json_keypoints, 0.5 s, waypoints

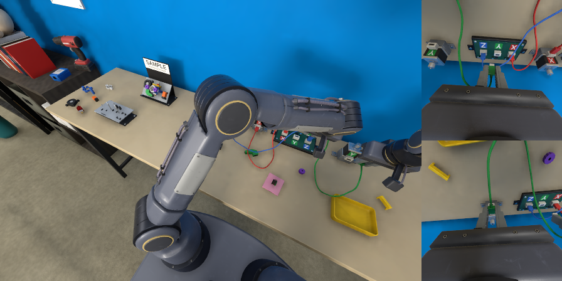R 515 -293 993, 42 0 -91, 1 100 0, 15. L 560 -119 1001, 56 1 -83, 2 100 2, 15. Base. Camera 39 32 1459, 55 28 -79, 46 -89 0
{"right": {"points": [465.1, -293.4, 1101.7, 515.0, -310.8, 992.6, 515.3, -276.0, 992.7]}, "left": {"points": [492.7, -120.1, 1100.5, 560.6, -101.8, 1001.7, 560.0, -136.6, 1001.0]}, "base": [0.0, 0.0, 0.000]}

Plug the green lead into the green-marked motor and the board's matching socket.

{"right": {"points": [497.8, -298.2, 1032.4, 547.7, -308.4, 923.3, 547.9, -288.4, 923.4]}, "left": {"points": [539.3, -100.1, 1039.7, 606.9, -89.9, 940.6, 606.7, -109.9, 940.4]}, "base": [0.0, 0.2, 0.000]}
